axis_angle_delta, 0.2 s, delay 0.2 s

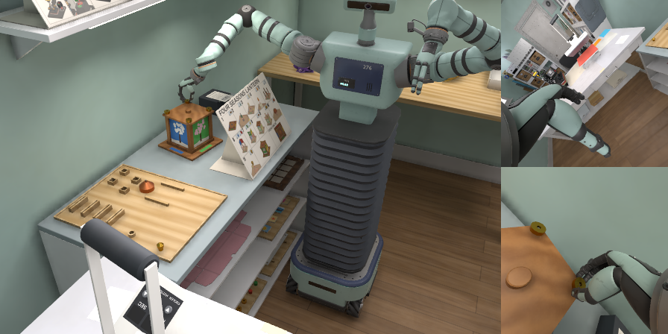R 254 -675 173, 0 1 -100, 3 -100 -1, 17, tips 12 24 104, 21 53 106, 6 55 105. L 470 260 512, 0 0 -100, -100 0 0, 81, tips 13 10 103, 18 -89 104, 3 -90 105. Base. Camera 1768 380 1036, -75 -37 -55, -45 90 0

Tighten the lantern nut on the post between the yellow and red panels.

right position: 0.0 -0.1 0.0; rotation: 0.00 0.01 -1.00 54.1; gripper: 0.2; thumb: 0.2 1.5 -0.5; index: -0.2 -0.8 -0.3; middle: 0.0 -0.6 -0.3
left position: 0.1 0.0 0.0
base: 0.0 0.0 0.0
